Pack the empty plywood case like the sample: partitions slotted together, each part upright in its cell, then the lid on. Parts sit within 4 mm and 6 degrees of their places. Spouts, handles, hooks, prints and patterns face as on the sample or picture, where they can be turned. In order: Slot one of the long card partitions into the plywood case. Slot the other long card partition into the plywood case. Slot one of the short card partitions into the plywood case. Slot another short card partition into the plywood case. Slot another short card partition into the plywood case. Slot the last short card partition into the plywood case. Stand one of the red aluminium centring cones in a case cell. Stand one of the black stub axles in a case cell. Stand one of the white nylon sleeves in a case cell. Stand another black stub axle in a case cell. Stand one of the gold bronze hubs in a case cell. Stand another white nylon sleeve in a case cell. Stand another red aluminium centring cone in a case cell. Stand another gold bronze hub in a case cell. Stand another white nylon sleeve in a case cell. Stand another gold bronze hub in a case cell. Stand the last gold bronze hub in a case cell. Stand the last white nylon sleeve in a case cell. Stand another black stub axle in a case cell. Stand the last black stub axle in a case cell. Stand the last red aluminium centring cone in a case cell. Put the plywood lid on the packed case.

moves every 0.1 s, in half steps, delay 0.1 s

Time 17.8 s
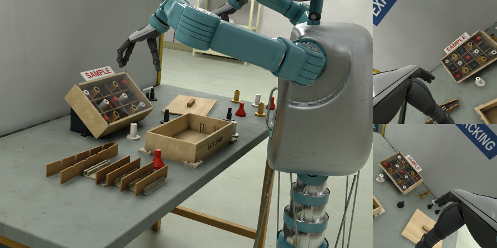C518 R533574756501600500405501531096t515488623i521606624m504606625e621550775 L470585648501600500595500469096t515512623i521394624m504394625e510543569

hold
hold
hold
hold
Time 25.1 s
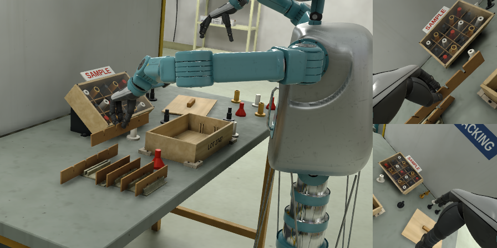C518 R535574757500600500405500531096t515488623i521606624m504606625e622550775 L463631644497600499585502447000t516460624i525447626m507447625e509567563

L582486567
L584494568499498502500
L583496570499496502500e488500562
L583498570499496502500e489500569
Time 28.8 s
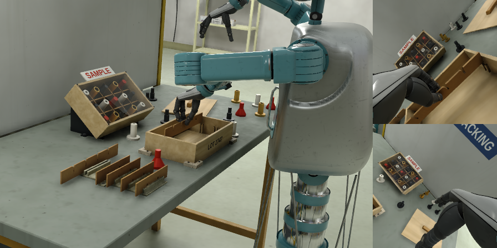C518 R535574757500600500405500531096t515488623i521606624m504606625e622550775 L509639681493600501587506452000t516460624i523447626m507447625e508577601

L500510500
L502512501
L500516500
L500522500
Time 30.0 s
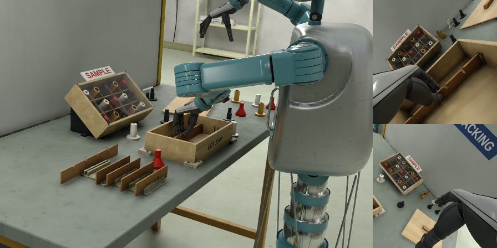C518 R535574757500600500405500531096t515488623i521606624m504606625e622550775 L509650681493600502587507451000t516461624i523447626m507447625e509583601

hold
L500502500501500498500t501491497i499506498m499504498
L500504500t500501500i500501500m500501500
Li500499500m500499500
Lt500501500i499498500m500498500
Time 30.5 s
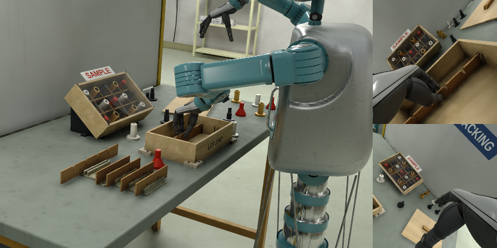C518 R535574756500600500405500531096t515488623i521606624m504606625e622550775 L509650681494600502587507451001t515463625i523447626m507447625e509584601

Lt500501500i500497500m500497500
Lt500502500i500497500m500497500
Lt500507499i500492499m500493500
Lt500505499i500494499
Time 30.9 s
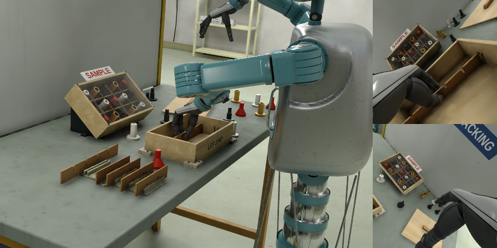C518 R535574757500600500405500531096t515488623i521606624m504606625e622550775 L509651681494600502587507451008t515465624i523442626m507442625e509584601

Lt500503500
L500496500i501499500
L500482500e497482501
L495466496
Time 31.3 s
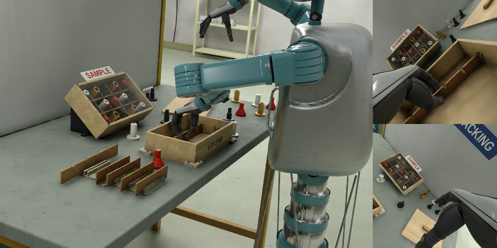C518 R535574757500600500405500531096t515488623i521606624m504606625e622550775 L509649681494600502587507451015t515469624i524438625m507438625e509582601

L480450480
L462444461
L444452444498498499500
L432466432499498497500e489462421
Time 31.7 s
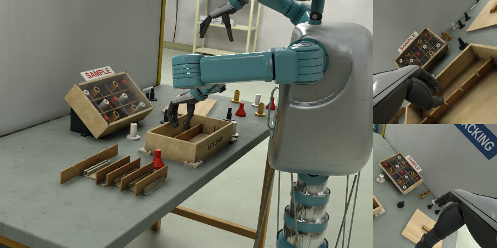C518 R535574757500600500405500531096t515488623i521606624m504606625e622550775 L501638674494600502587506452015t515468625i524438625m507438625e507575591

L426476425499498497500e496468415
L423486422e503474414
L423494422499498497500
L423498422
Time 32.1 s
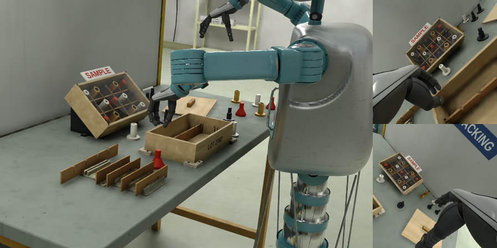C518 R535574757500600500405500531096t515488623i521606624m504606625e622550775 L485635657496600501588504453015t515468625i524438625m507438625e507569573

L423504422499498497500
L426510421e516494444
L425514423e516492450
L425514423500498500500
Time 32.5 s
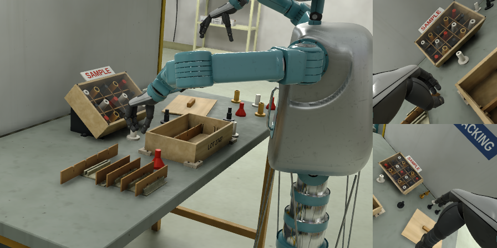C518 R535574757500600500405500531096t515488623i521606624m504606625e622550775 L468637640497600501588503454015t515468624i524438625m507438625e510568560

L423516422499496497500
L425516423
L425514423
L428514426498498499500e502498495
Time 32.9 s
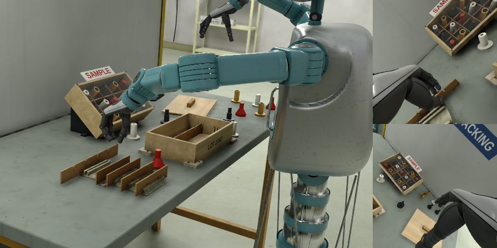C518 R535574757500600500405500531096t515488623i521606624m504606625e622550775 L452640624499600501589501455015t515468624i524438625m507438625e512569554

L438512437
L451508452
L470512469500500500500
L485514485
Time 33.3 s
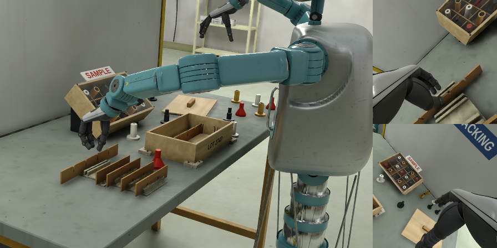C518 R535574757500600500405500531096t515488623i521606624m504606625e622550775 L441642613499600500590501456015t515468625i524438625m507438625e512569555

L494510495
hold
hold
hold
hold
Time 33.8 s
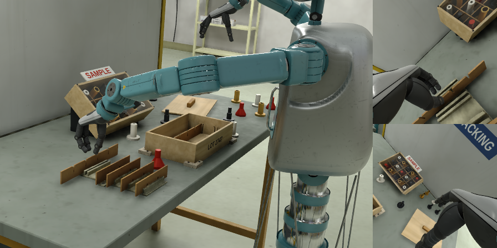C518 R535574757500600500405500531096t515488623i521606624m504606625e622550775 L440644612499600500590501456015t515468625i524438625m507438625e512570555

L500508500
L502518501
L502526501501498498500
L500526500
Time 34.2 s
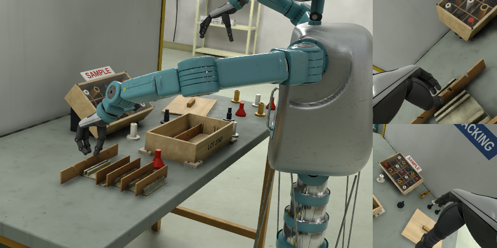C518 R535574757500600500405500531096t515488623i521606624m504606625e622550775 L440647612500600500590500456015t515468624i524438625m507438625e512572556

L500524500
L501520498
hold
L500502500
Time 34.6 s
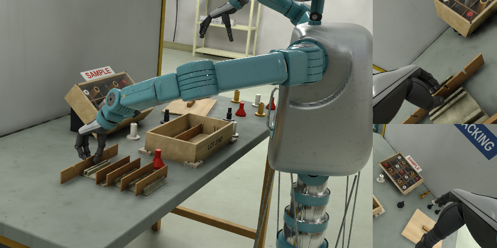C518 R535574757500600500405500531096t515488623i521606624m504606625e622550775 L440651612500600500590500457015t515468624i524438625m507438625e512574557

hold
Lt500494500i500505500m500504500
hold
Lt500494500i500505500m500504500
Lt500495500i500505500m500505500
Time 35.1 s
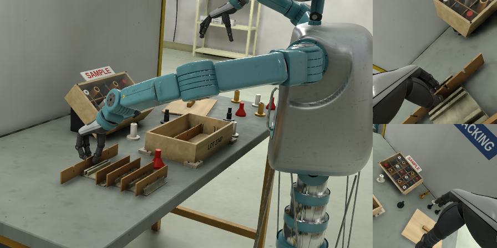C518 R535574757500600500405500531096t515488623i521606624m504606625e622550775 L440651612500600500590500456006t515463625i524443625m507442625e512574557

Lt500495500i500505500
Lt500495500i500506500m500505500
Lt500496498i499502499m500501499
Lt501488496i498505498m499504498
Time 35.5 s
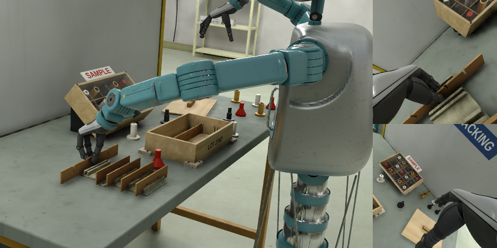C518 R535574757500600500405500531096t515488623i521606624m504606625e622550775 L440651612500600500590500456001t515462625i525446626m507445626e512574557

Lt502481492i497507496m499506496
Lt502480492i498509496m499508496
Li498510496m499509496
hold
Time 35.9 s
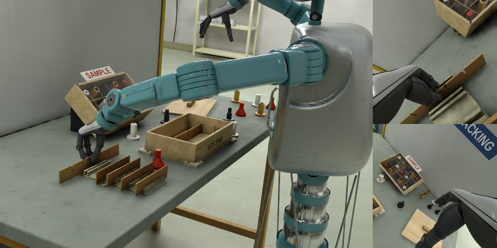C518 R535574757500600500405500531096t515488623i521606624m504606625e622550775 L440651612500600500590500456000t515459624i524446626m506445625e512574557

hold
L500492500
L502482501
L506468505
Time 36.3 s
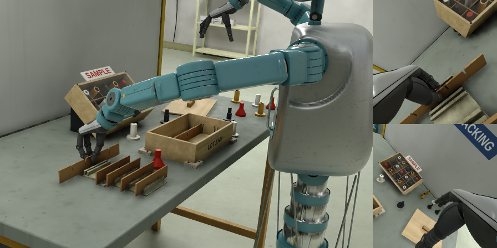C518 R535574757500600500405500531096t515488623i521606624m504606625e622550775 L440649612500600500590500456000t515459624i524446626m505445625e512573556

L515458511e503470488
L533450528
L555446544
L567444552499502502500
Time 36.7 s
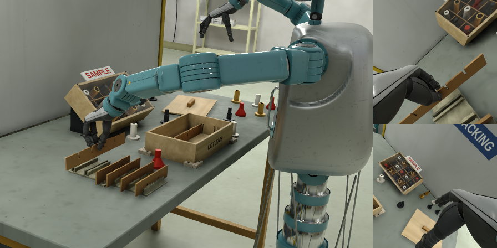C518 R535574757500600500405500531096t515488623i521606624m504606625e622550775 L448639618500600500590500457000t515459624i524446626m505445625e513567553

L571444556
L576458560
L582474563497502501500
L584488566e488492527
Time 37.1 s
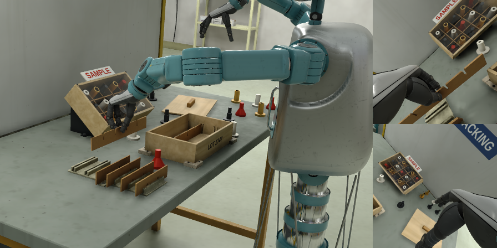C518 R535574757500600500405500531096t515488623i521606624m504606625e622550775 L464630630498600499589502455000t515459624i524446626m505445625e513564553

L586496567499502502500e484494537
L586498567
L586500567
L585498569499500502500
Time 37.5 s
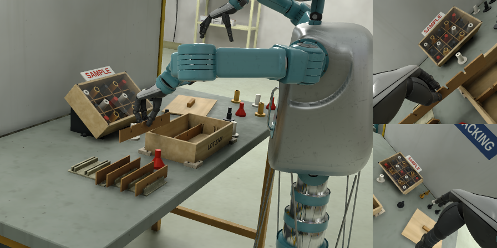C518 R535574757500600500405500531096t515488623i521606624m504606625e622550775 L483629645497600499589503455000t515459624i524446626m505445625e509564562

L587500570499502502500e480504574
L587498570499502502500e482504580
L586498567e487506588
L586498567499502502500e493508595
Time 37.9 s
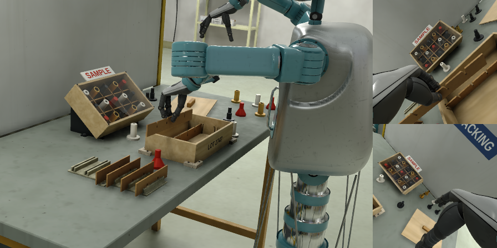C518 R535574757500600500405500531096t515488623i521606624m504606625e622550775 L502628659495600498589504454000t515459624i524446626m505445625e506565580

L584498566e498508598
L577500558e504508589
L562500547
L542502534
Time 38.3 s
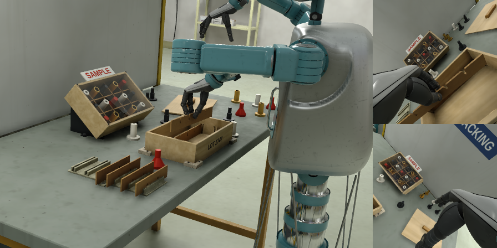C518 R535574757500600500405500531096t515488623i521606624m504606625e622550775 L518628672494600498588505453000t515459624i524446626m505445625e507567599

L524506520499502502500
L510504507
L504502502500500500500
hold
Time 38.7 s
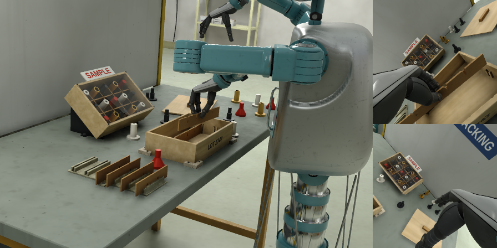C518 R535574757500600500405500531096t515488623i521606624m504606625e622550775 L522629674493600498588505453000t515459624i524446626m505445625e507568603

hold
L498502499502498501500
L500502500501494503500
L500502500500494504500
L500502500501496503500
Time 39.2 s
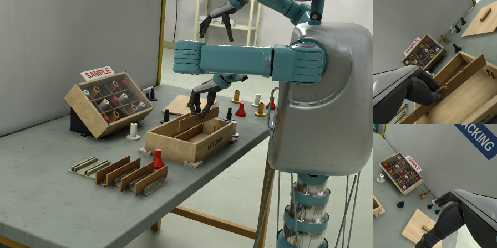C518 R535574757500600500405500531096t515488623i521606624m504606625e622550775 L522629674492600498589506455000t515459624i524446626m505445625e508569604

L501506498502498501500
L501510498
L500516500
L501518503
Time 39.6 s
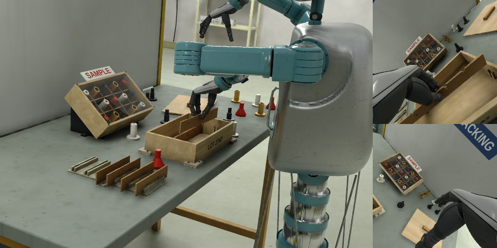C518 R535574757500600500405500531096t515488623i521606624m504606625e622550775 L522631674491600499590507457000t515459624i524446626m505445625e508570604

L501516503
L502514501t502482493i497511496m500509495
L502516501
L500518500
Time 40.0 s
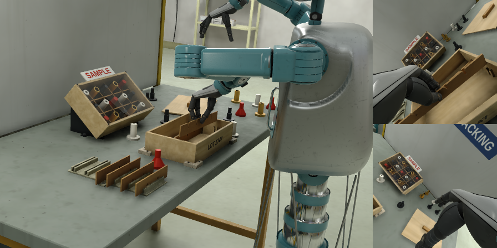C518 R535574757500600500405500531096t515488623i521606624m504606625e622550775 L522634674491600499590507456000t515459624i524446626m506445625e508573605

L498518499503500499500
L497518497506498496500e499506488
hold
L501504498503500499500
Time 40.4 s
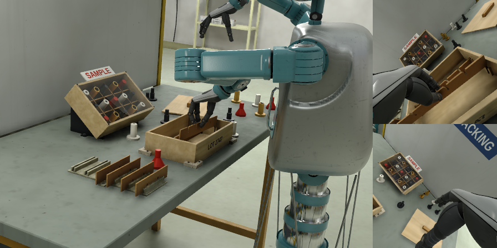C518 R535574757500600500405500531096t515488623i521606624m504606625e622550775 L522638674493600501590507457000t515459624i524447626m506446625e508574604

hold
hold
L498506499503500499500
L499514497506500496500
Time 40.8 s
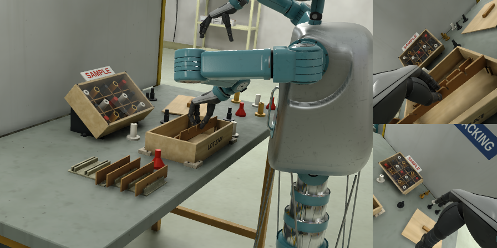C518 R535574757500600500405500531096t515488623i521606624m504606625e622550775 L522639674493600502590507457000t515459624i524447626m506446625e508575603

L501520498
L500520500
L499522502
L500526500
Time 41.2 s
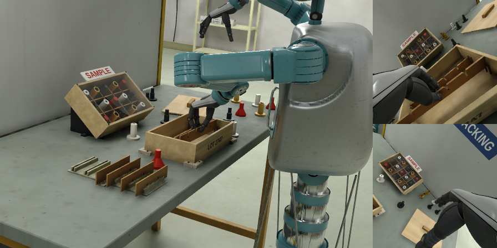C518 R535574757500600500405500531096t515488623i521606624m504606625e622550775 L522643674495600505590507457000t515459624i524447626m506446625e508578602

L500528500
L500528500
L500524500
L500518500
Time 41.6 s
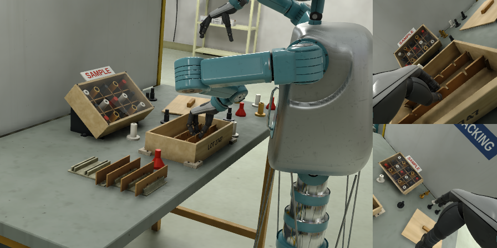C518 R535574757500600500405500531096t515488623i521606624m504606625e622550775 L522649674495600505590507457000t515460624i524447626m506446625e509582602

L500510500
hold
hold
L500502500t501491497i499505498m500504498
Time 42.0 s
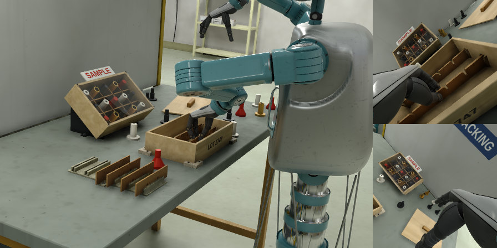C518 R535574757500600500405500531096t515488623i521606624m504606625e622550775 L522650674495600505590507457000t515461625i524446626m506445625e509582602

Lt501500500i500501500m500501500
Lt500501500i500499500m500499500
Lt500501500i500498500m500498500
L500504500t500501500i500498500m500498500
Lt500502500i500497500m500497500e498496504
Lt500507500i500493500m500493500
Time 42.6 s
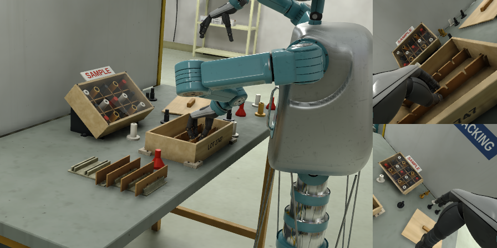C518 R535574757500600500405500531096t515488623i521606624m504606625e622550775 L522651674495600505590507457004t515462625i524444626m506443625e509582602

L500498500m500495500
Li500496499m500498500
hold
Lt501500500
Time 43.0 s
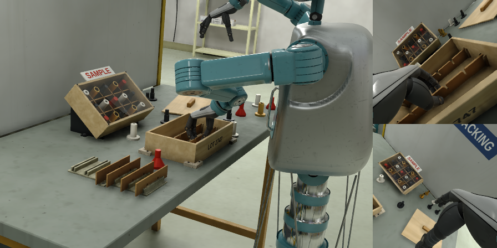C518 R535574757500600500405500531096t515488623i521606624m504606625e622550775 L522651674495600505590507457015t515469625i524438625m506438625e509582602

hold
hold
hold
hold
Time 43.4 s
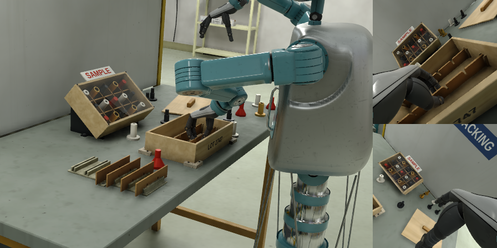C518 R535574757500600500405500531096t515488623i521606624m504606625e622550775 L522651674495600505590507457015t515468625i524438625m506439625e509582602

hold
L498484499
L496466494t500498499i500501500m500501500
L481454478t500495499i500501500
L465450460t500492498i500502500m500502499e483454444
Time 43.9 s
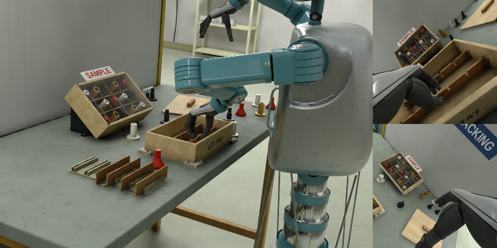C518 R535574757500600500405500531096t515488623i521606624m504606625e622550775 L521646673495600505590507457013t515467624i524438625m506439625e508578599

L448458440499502497500t499500500i500499500m500500501e486452419
L439470427t500503501i500501501m500500501e492458400
L432476422i500501500e502466393
L430478421498500499500i500501500e511466397
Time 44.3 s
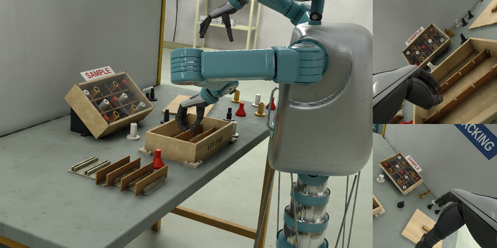C518 R535574757500600500405500531096t515488623i521606624m504606625e622550775 L509638659496600505590506457011t515466624i524439626m506439626e506569579

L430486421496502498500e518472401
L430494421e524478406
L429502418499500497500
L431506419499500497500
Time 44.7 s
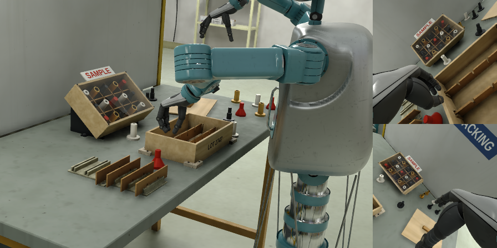C518 R535574757500600500405500531096t515488623i521606624m504606625e622550775 L494635642497600503589504456012t515467625i524440625m506440626e511564558

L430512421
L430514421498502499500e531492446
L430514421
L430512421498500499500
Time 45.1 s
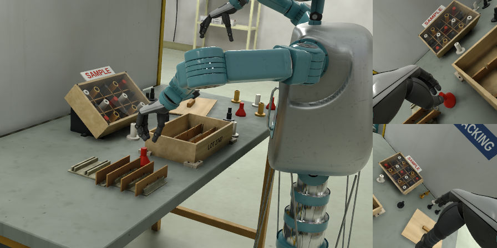C518 R535574757500600500405500531096t515488623i521606624m504606625e622550775 L478638625498600502589502455012t515467625i524440625m506440626e518563545

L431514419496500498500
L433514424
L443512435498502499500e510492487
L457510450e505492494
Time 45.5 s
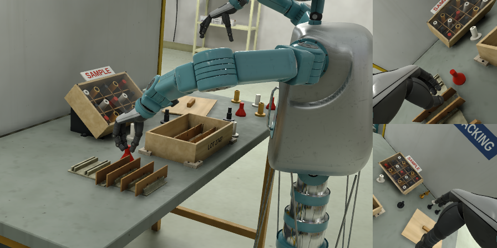C518 R535574757500600500405500531096t515488623i521606624m504606625e622550775 L464641608499600501589501454012t515467625i524440625m506440626e521563540

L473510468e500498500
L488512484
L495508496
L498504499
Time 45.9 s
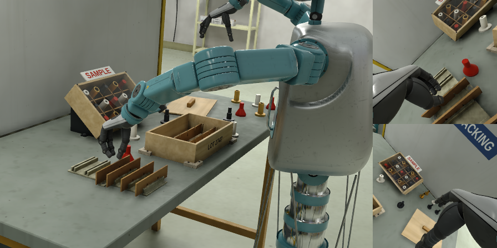C518 R535574757500600500405500531096t515488623i521606624m504606625e622550775 L459643602500600500589500454012t515467625i524440625m506440626e521562540

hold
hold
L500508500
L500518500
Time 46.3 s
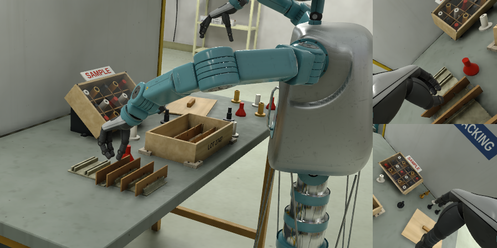C518 R535574757500600500405500531096t515488623i521606624m504606625e622550775 L458644602500600500589501454012t515467625i524440625m506440626e521563540

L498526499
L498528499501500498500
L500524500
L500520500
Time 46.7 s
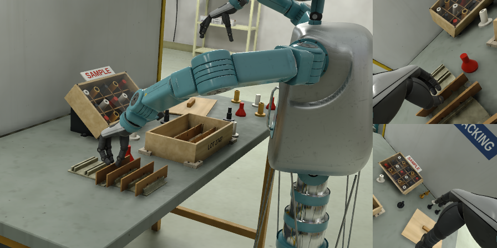C518 R535574757500600500405500531096t515488623i521606624m504606625e622550775 L458649602500600501589500454012t515467625i524440625m506440626e520565541

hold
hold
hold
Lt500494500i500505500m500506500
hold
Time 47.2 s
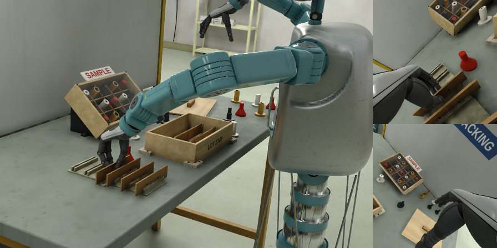C518 R535574757500600500405500531096t515488623i521606624m504606625e622550775 L458651602500600501589500454010t515466625i524441625m506441626e520566542

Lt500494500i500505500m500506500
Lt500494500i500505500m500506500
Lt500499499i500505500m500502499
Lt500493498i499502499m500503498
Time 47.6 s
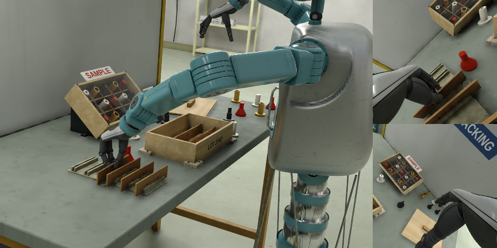C518 R535574757500600500405500531096t515488623i521606624m504606625e622550775 L458650602500600501589500454001t515462626i524446626m507446627e520566542

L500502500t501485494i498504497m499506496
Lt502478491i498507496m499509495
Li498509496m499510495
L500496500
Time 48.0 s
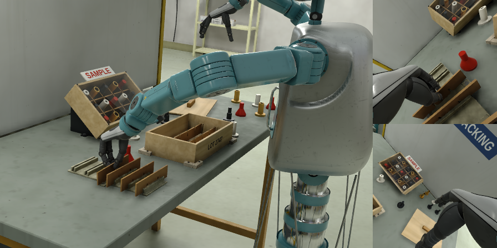C518 R535574757500600500405500531096t515488623i521606624m504606625e622550775 L458651602500600501589500454000t515459624i524445625m506446626e520566542

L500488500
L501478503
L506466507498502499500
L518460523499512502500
